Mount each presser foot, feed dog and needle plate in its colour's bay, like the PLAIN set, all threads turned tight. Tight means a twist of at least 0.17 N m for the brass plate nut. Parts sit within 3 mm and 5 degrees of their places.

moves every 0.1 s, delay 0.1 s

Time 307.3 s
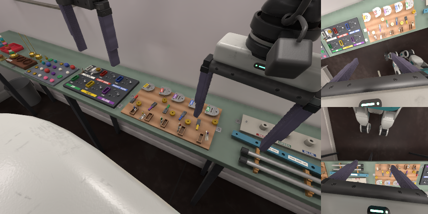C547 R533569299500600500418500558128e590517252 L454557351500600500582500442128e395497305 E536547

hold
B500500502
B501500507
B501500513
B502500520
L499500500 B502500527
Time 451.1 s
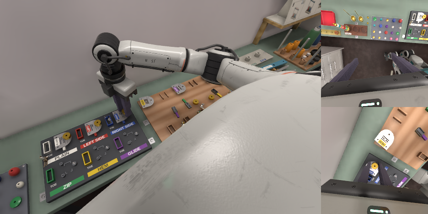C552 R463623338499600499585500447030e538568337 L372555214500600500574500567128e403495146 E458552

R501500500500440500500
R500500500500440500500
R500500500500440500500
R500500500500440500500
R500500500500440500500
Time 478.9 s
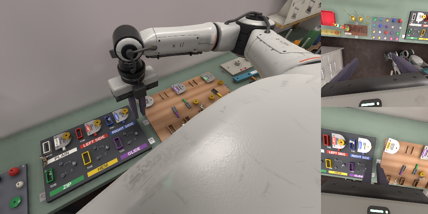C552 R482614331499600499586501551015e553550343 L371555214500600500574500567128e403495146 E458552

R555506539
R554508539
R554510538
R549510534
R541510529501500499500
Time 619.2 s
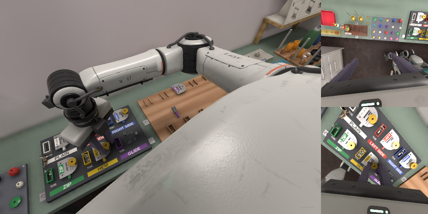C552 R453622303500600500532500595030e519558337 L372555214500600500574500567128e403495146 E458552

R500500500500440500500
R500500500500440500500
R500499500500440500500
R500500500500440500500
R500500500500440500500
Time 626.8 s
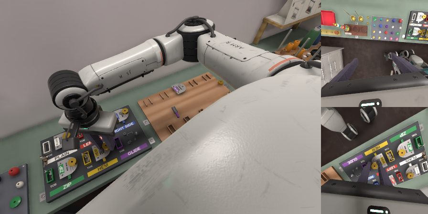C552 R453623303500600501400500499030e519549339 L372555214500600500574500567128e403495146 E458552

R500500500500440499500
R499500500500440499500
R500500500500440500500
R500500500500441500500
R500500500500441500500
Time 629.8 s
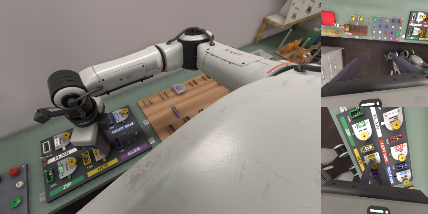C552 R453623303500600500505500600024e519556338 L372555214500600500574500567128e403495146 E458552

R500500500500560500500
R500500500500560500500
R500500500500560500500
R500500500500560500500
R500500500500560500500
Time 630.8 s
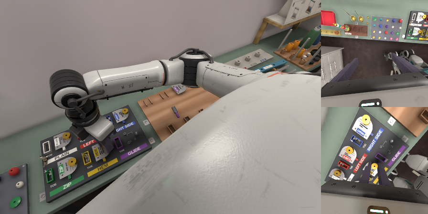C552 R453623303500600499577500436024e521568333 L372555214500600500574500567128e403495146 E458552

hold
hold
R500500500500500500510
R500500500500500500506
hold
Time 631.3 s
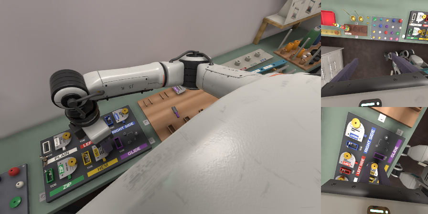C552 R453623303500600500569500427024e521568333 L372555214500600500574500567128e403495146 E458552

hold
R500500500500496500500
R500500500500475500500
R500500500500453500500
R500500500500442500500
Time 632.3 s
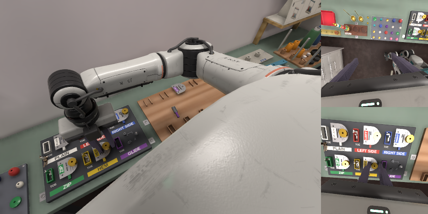C552 R453623303500600500585500553030e520561336 L372555214500600500574500567128e403495146 E458552

R500500500500441500500
R500500500500440500500
R500500501500440500500
R500500500499440500500
R500500500499440500500
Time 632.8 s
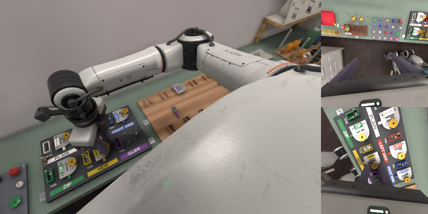C552 R453623303500600500489500599030e519556338 L372555214500600500574500567128e403495146 E458552

R500500500500440500500
R500500500500440500500
R500499500500440500500
R500500500500441500500
R500500500500441500500
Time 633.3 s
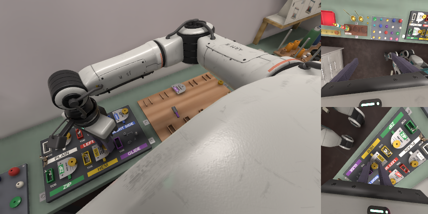C552 R453623303500600500406500533030e519551339 L372555214500600500574500567128e403495146 E458552

R500500500500440500500
R500500500500440500500
R500500500500440500500
R500500500500440500500
R500500500500440500500
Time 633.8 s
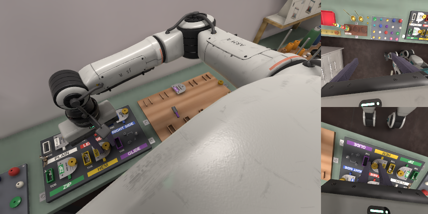C552 R453623303499600500429499429030e519548339 L372555214500600500574500567128e403495146 E458552

R500500500500440500500
R499500500500440500500
R500500500501445500495
R500500500501465500500
hold
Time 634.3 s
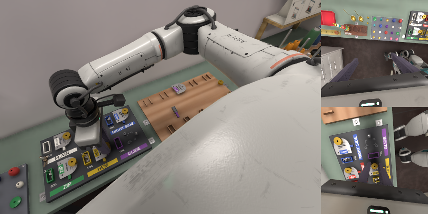C552 R453623303499600500526500403030e518545340 L372555214500600500574500567128e403495146 E458552

hold
R500500500500500500495
hold
R500500500500504500500
R500500500500525500500e500499500
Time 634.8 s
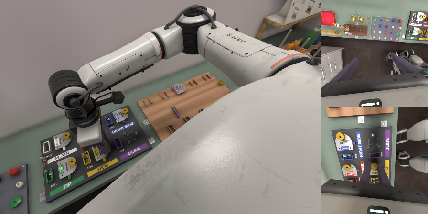C552 R453623303499600500530500405024e518544340 L372555214500600500574500567128e403495146 E458552

R500500500500548500500
R500500500500558500500
R500500500500560500500
R500500500500560500500
R500500500500560500500
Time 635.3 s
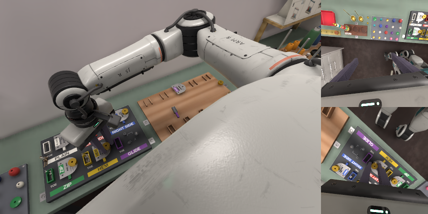C552 R453623303500600500442500418024e518546339 L372555214500600500574500567128e403495146 E458552

R500500500500560500500
R500500500500560500500
R500500500500560500500
R500500500500560500500
R500500500500560500500
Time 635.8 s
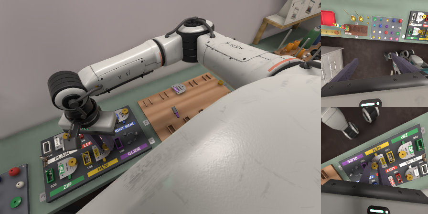C552 R453623303500600500401500517024e518550339 L372555214500600500574500567128e403495146 E458552

R500500500500560500500
R500500500500560500500
R500500500500560500500
R500500500500560500500e501505499
R500500500500560500500
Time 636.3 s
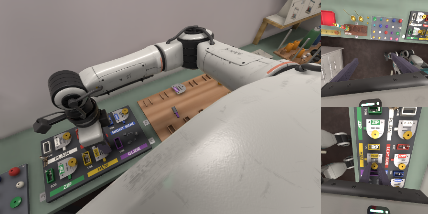C552 R453623303500600500473500596024e519555338 L372555214500600500574500567128e403495146 E458552

R500500500500560500500
R500500500500560500500
R500500500500560500500
R500500500500560500500
R500500500500560500500
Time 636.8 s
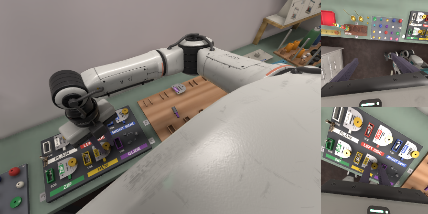C552 R453623303500600499575500566024e520559337 L372555214500600500574500567128e403495146 E458552

R500500500500559500500
R500500500500559500500
R500500500500560500500
R500500500500560500500
R500500500500556500500
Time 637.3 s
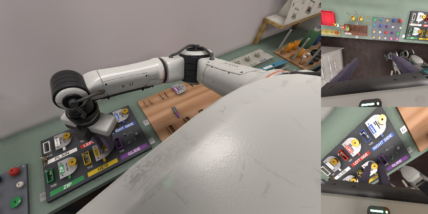C552 R453623303499600500592500462024e521565335 L372555214500600500574500567128e403495146 E458552

R500500500500535500500
R500500500500513500500
hold
hold
R500500500500500500510
R500500500500500500506
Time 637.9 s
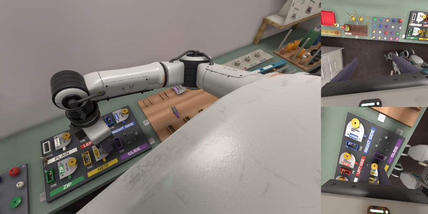C552 R453623303499600500568500427024e521568333 L372555214500600500574500567128e403495146 E458552

hold
hold
hold
hold
R500500500500495500500
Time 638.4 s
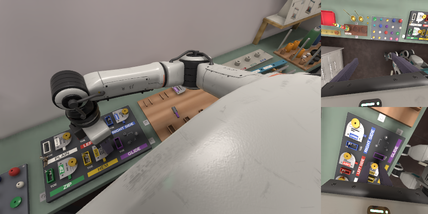C552 R453623303499600500568500427030e521568333 L372555214500600500574500567128e403495146 E458552

R500500500500475500500
R500500500500453500500
R500499500500442500500
R500500500500440500500
R500500500500440500500
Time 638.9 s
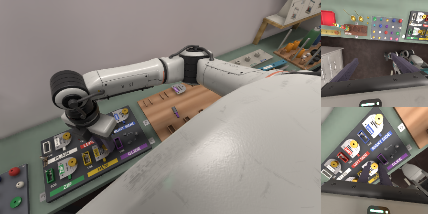C552 R453623303500600500597500477030e521565335 L372555214500600500574500567128e403495146 E458552

R500500500500441500500
R500500500500441500500
R500500501500444500495
R500500500500465500500
R500500500500488500500
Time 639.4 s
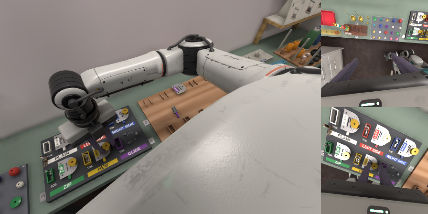C552 R453623303500600500565500576030e520559337 L372555214500600500574500567128e403495146 E458552

R501500500500498500500
R500500500500500500495
hold
R500500500500504500500
R500500500500522500500
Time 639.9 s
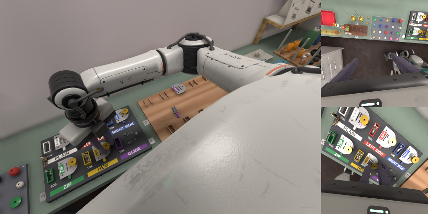C552 R453623303500600500556500583024e520558337 L372555214500600500574500567128e403495146 E458552

R500500500500541500495
R500500500500550500500
R500500500500552500500
R500500500500552500500
R500500500500553500500
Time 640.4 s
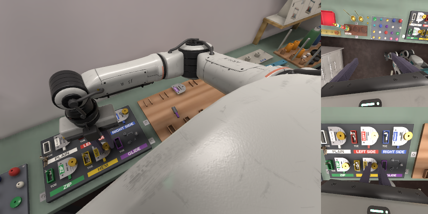C552 R453623303500600500596500527024e520562336 L372555214500600500574500567128e403495146 E458552

R500500500500554500500
R500500500500550500505e500507497
R500500500500532500500
hold
hold
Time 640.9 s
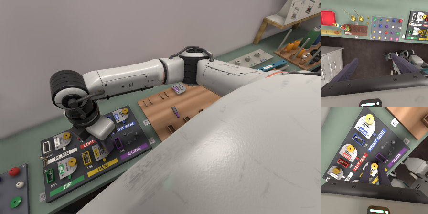C552 R453623303500600500585500447024e521566334 L372555214500600500574500567128e403495146 E458552

hold
R500500500500501500505
hold
hold
R500500500500501500510
R500500500500501500507
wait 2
R500500500500500500500
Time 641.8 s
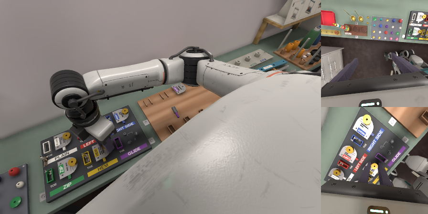C552 R453623303500600500583500445034e521566334 L372555214500600500574500567128e403495146 E458552

hold
hold
hold
R500495500
R501489500
R506481503500498500500
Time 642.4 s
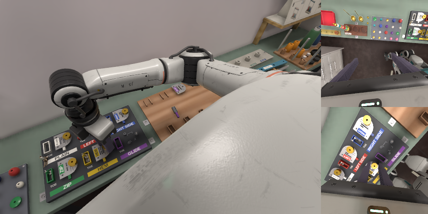C552 R453621303500600500583500445031e521566334 L372555214500600500574500567128e403495146 E458552

R513478507500496500488
R527485515500492500500
R541494521500487499500
R550499526500484499500
R554500528500483500500
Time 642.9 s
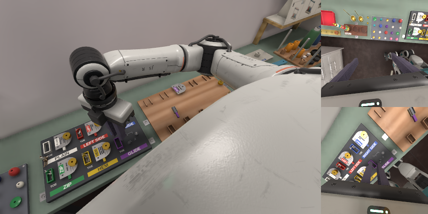C552 R467614310500600500591500458019e532561339 L372555214500600500574500567128e403495146 E458552

R556500529500483499500
R556500529500483499500
R555500529499482499500
R556500529500482499500
R556500529500482499500
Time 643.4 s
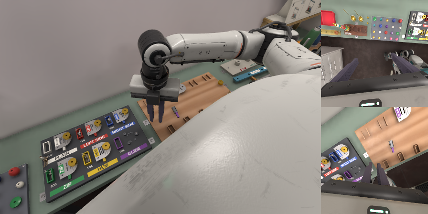C552 R497614326500600499600500490019e568554340 L372555214500600500574500567128e403495146 E458552

R556500529500482500500
R555500529500482500500
R556500530500483499500
R556500530500483499500
R556501529501482500500
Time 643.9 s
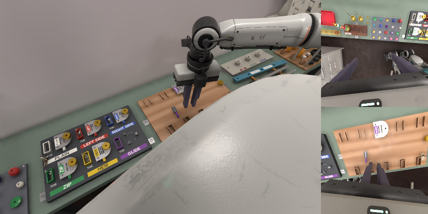C552 R527614342500600499597500523019e597538325 L371555214500600500574500567128e403495146 E458552

R555503529501482500500e524477471
R555504529500482499500
R555506530500482500500
R555509529500482500500
R549509525501484499500
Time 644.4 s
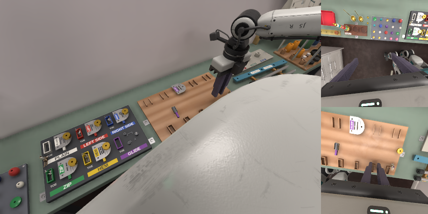C552 R558617358500600500585501553019e610525311 L372555214500600500574500567128e403495146 E458552

R541507521501486499500
R527505514500490500500
R514503508500495500500
R505502503
hold
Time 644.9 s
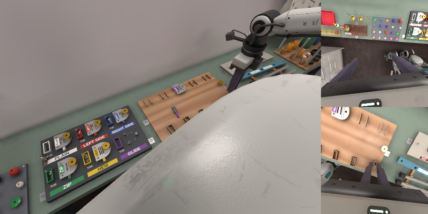C552 R573620366500600500574501568019e611523308 L372555214500600500574500567128e403495146 E458552

hold
hold
hold
R500501500
R500504500500501500500
R500508500
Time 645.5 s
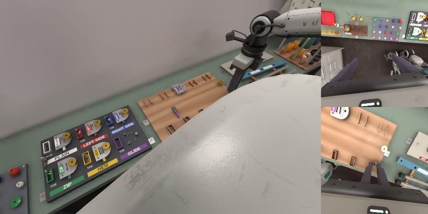C552 R574620366500600500574500567019e611523308 L372555214500600500574500567128e403495146 E458552

R500511500
R500509500
R500506499
hold
hold
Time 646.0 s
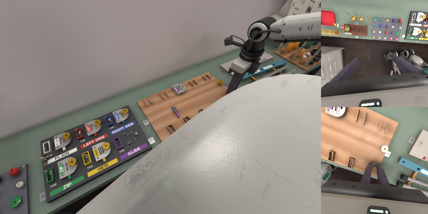C552 R574624366500600500574500567019e610524309 L372555214500600500574500567128e403495146 E458552

R499500500500500500495
hold
hold
R500500500500500500496
hold
R500500500500500500497
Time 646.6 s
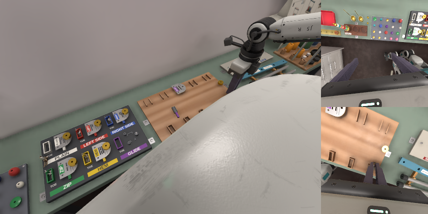C552 R574624366500600500574500567009e610524309 L372555214500600500574500567128e403495146 E458552

hold
hold
hold
hold
R500495500
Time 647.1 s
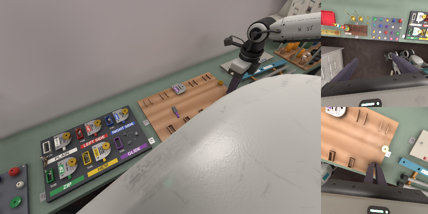C552 R573624366500600500574500567008e610524309 L372555214500600500574500567128e403495146 E458552

R499488500
R495477498
R489470494e505497491
R474473487500501500500e502502497
R459482479499502499500
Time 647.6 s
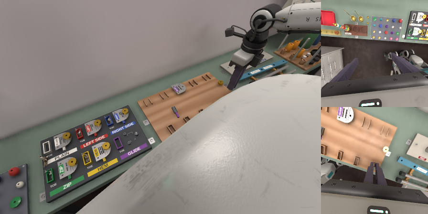C552 R570614364500600500575500567008e612522307 L372555214500600500574500567128e403495146 E458552

R448492473499503499500
R442498471499503499500
R440501470498503499500
R440501469498503499500
R439500469498503500500
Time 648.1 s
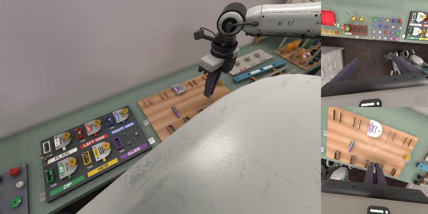C552 R540611349502600498578499563008e606529316 L372555214500600500574500567128e403495146 E458552

R439500470499503500500
R440500470499503500500
R440500470498503500500e446531532
R440500470498504500500e439528528
R439500470499504500500e435524523
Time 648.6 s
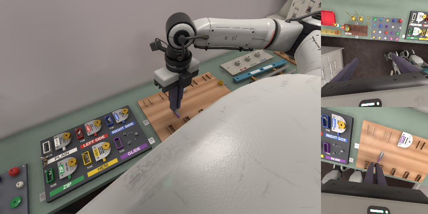C552 R507610333503600496581500558008e584546334 L372555214500600500574500567128e403495146 E458552

R439501469499503500500
R439500469499502499500
R439500469498503500500e431505505
R442501470498503500500e437498500
R450502474499502500500
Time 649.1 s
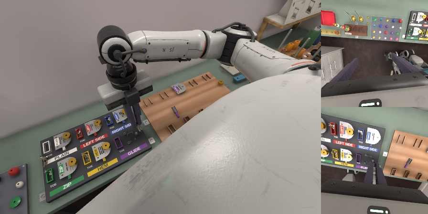C552 R474610316505600493585500553008e546556342 L372555214500600500574500567128e403495146 E458552

R460504479
R476512488500501501500
R490519495
R498518499
R499511500
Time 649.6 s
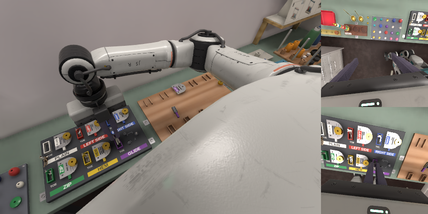C552 R460617309505600493586499552008e526558339 L372555214500600500574500567128e403495146 E458552

R500505500
R500502500
hold
hold
R500501500500502501500
R500502500501504501500
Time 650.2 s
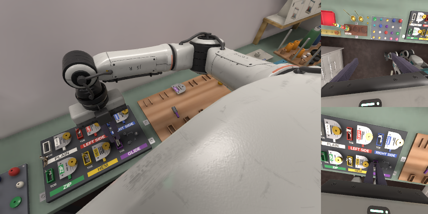C552 R459619309505600493586500552008e527559339 L372555214500600500574500567128e403495146 E458552

R500503500
R500504500
R500504501
R499503503
R500503502502500501500
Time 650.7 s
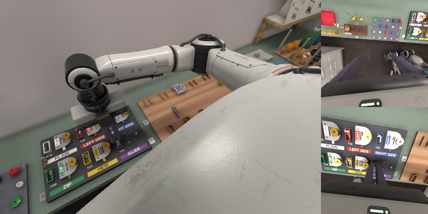C552 R460620309503600493587500549008e528560339 L372555214500600500574500567128e403495146 E458552

R502503501504500502500
R502503500505500502500
R501504499504500502500
R500504499503500502500
hold
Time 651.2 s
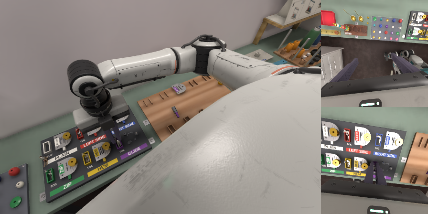C552 R460622309500600500587500549008e529561339 L372555214500600500574500567128e403495146 E458552

R500501499501500500500
hold
hold
hold
R500500500500500500507
hold
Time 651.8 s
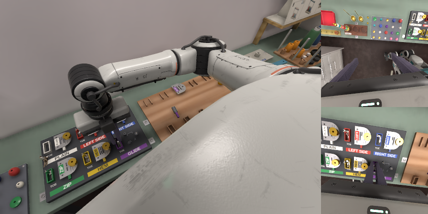C552 R460623309500600502587500549008e529561339 L372555214500600500574500567128e403495146 E458552

hold
hold
hold
hold
R500495500
R501489501
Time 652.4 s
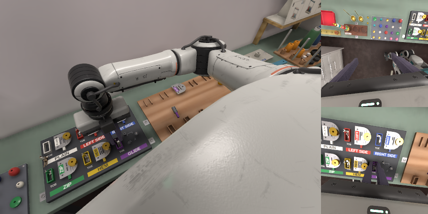C552 R460623309500600502587500549015e529561339 L372555214500600500574500567128e403495146 E458552

R506481504500501500500
R513478509500501500509
R525485517499502500500
R537495524499503500500
R545499529500504500500
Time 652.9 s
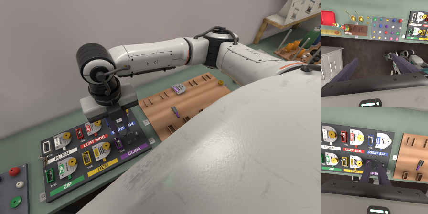C552 R468614314499600501589500546024e535557341 L372555214500600500574500567128e403495146 E458552

R548501530500504499500
R547503531499503499500
R548506531499503499500
R548508531500504499500
R547510530500504499500
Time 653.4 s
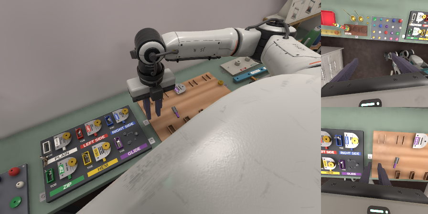C552 R494616331499600500591500540024e566552341 L372555214500600500574500567128e403495146 E458552

R542510527500503500500
R535509523500503500500
R523507516
R512504509
hold
